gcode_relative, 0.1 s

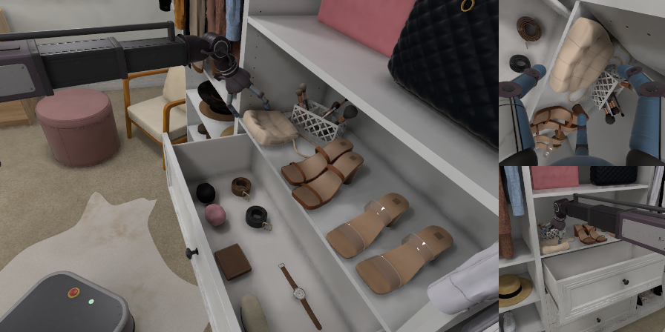R 749 -513 410, 41 -40 -82, 58 -58 57, 117, tips 0 -67 147, 58 33 147, -58 33 147. Camera -138 -801 917, 73 22 -65, 37 -92 10

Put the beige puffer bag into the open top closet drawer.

G91 G1 X-0.1 Y0.1 Z-9.7 A0.0 B0.0 C0.0 S117.9
